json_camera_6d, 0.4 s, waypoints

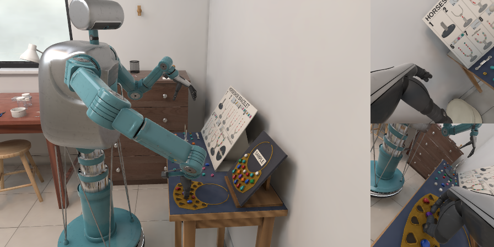R 3 250 955, -1 93 36, -3 -36 93, 1, tips 17 34 106, 19 56 108, 7 44 63. L -6 -144 1547, -1 93 36, -100 2 -8, 96, tips 15 12 123, 21 -106 124, 4 -106 125. Base. Camera 581, 2 -93 -36
{"right": {"position": [0.003, 0.250, 0.955], "rotation": [-0.999, -0.001, -0.032, -0.030, -0.362, 0.932], "gripper": 0.001, "thumb": [0.017, 0.034, 0.106], "index": [0.019, 0.056, 0.108], "middle": [0.007, 0.044, 0.063]}, "left": {"position": [-0.006, -0.144, 1.547], "rotation": [0.079, 0.360, -0.930, -0.997, 0.017, -0.078], "gripper": 0.096, "thumb": [0.015, 0.012, 0.123], "index": [0.021, -0.106, 0.124], "middle": [0.004, -0.106, 0.125]}, "base": [0.000, 0.000, 0.000]}

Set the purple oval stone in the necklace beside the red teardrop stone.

{"right": {"position": [0.003, 0.244, 0.952], "rotation": [-0.999, -0.001, -0.033, -0.031, -0.362, 0.932], "gripper": 0.005, "thumb": [0.017, 0.031, 0.106], "index": [0.019, 0.059, 0.108], "middle": [0.007, 0.043, 0.063]}, "left": {"position": [-0.006, -0.144, 1.547], "rotation": [0.079, 0.360, -0.930, -0.997, 0.017, -0.078], "gripper": 0.096, "thumb": [0.015, 0.012, 0.123], "index": [0.021, -0.106, 0.124], "middle": [0.004, -0.106, 0.125]}, "base": [0.000, 0.000, 0.000]}
